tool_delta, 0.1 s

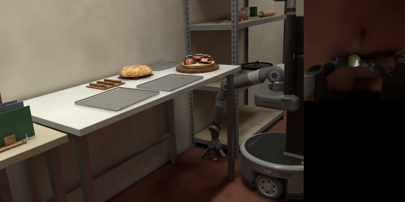R 434 1244 2423, -1 100 0, -76 -1 65, 31, tips 0 -29 158, 30 113 166, 0 25 159, -30 114 166. Base. Camera 1252, -2 28 96, 100 8 0

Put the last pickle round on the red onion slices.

R500499498501500500497t500501499i500497502m500498499r500498501 B500500500
